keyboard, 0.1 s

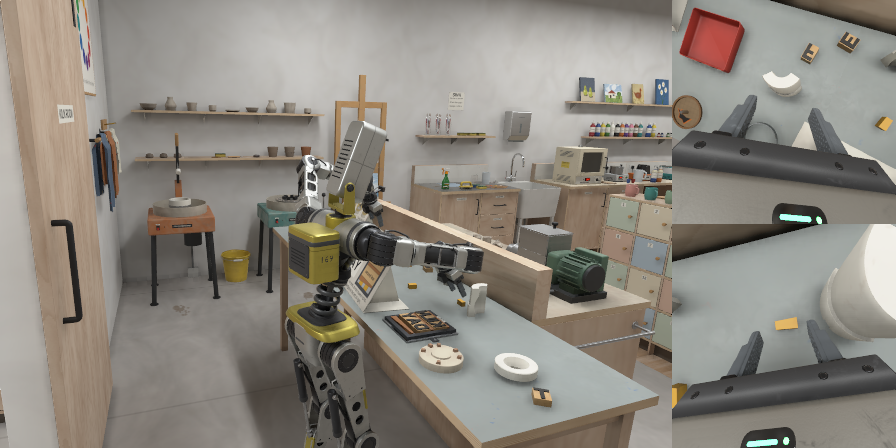R 507 681 1756, 48 86 19, 39 -1 -92, 60. L 205 490 2162, 29 86 43, 49 25 -84, 70. Base. Camera 745, 1 23 97, 100 -2 0

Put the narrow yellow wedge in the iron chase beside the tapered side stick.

R> d2 f2 w1 e1
